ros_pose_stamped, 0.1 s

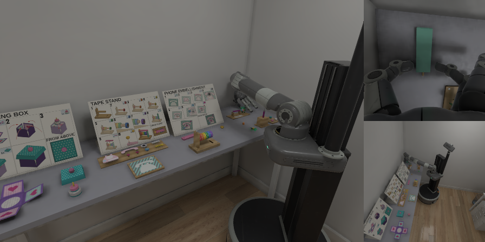R 241 -743 13, -25 -19 -95, -71 70 5, 48, tips 0 -37 158, 30 125 157, 0 34 160, -30 123 158. Base. Camera 370 975 583, 22 -89 -39, -97 -23 -1
pose: {position: {x: 0.2406, y: -0.7432, z: 0.0128}, orientation: {x: 0.387, y: -0.908, z: 0.037, w: 0.155}}
gripper: {position: 0.0476}
thumb: {thumb_x: 0.0000, thumb_y: -0.0367, thumb_z: 0.1584}
index: {index_x: 0.0303, index_y: 0.1250, index_z: 0.1567}
middle: {middle_x: 0.0000, middle_y: 0.0343, middle_z: 0.1603}
ring: {ring_x: -0.0303, ring_y: 0.1233, ring_z: 0.1583}
base: {forward: 0.0000, left: 0.0000, turn_left: 0.000}

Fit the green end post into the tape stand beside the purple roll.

pose: {position: {x: 0.2406, y: -0.7434, z: 0.0105}, orientation: {x: 0.387, y: -0.908, z: 0.037, w: 0.155}}
gripper: {position: 0.0485}
thumb: {thumb_x: 0.0000, thumb_y: -0.0373, thumb_z: 0.1590}
index: {index_x: 0.0303, index_y: 0.1248, index_z: 0.1569}
middle: {middle_x: 0.0000, middle_y: 0.0346, middle_z: 0.1602}
ring: {ring_x: -0.0303, ring_y: 0.1249, ring_z: 0.1568}
